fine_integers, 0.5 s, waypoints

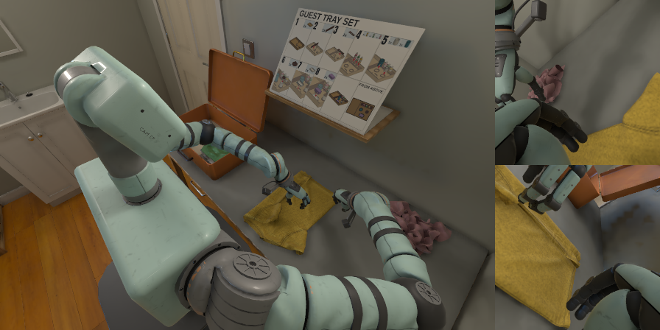R 541 -167 103, 23 0 -97, 33 94 8, 23, tips 13 22 104, 18 57 106, 3 57 105. L 427 -51 102, 2 2 -100, -47 88 1, 30, tips 12 -18 104, 18 -61 105, 3 -61 105. Base. Camera 5 -332 836, 42 55 -72, 75 -66 -7
54103,-16708,10260,4970,28685,580,2269,1309,2180,10448,1774,5716,10564,345,5701,10518,42657,-5127,10240,-7526,30252,205,2972,1239,-1836,10423,1797,-6062,10536,338,-6074,10510,0,0,0

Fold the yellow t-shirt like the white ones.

61078,-10175,4580,3402,27843,1051,2320,1299,2175,10503,1778,5752,10516,342,5690,10521,35026,-15274,5357,-7576,30447,21,3002,1256,-1774,10426,1792,-6013,10532,342,-6024,10505,-16,9,1
